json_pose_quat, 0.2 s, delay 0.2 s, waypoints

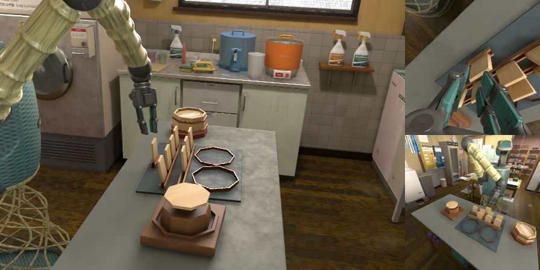R 589 -83 156, 9 -25 -96, 97 24 3, 24. Camera 428 -1408 724, 25 88 -40, 97 -25 4
{"arm": {"position": [0.589, -0.083, 0.156], "rotation": [0.117, 0.612, 0.779, -0.071], "gripper": 0.024}}

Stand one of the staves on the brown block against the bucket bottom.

{"arm": {"position": [0.597, -0.085, 0.160], "rotation": [0.067, 0.718, 0.692, -0.036], "gripper": 0.023}}
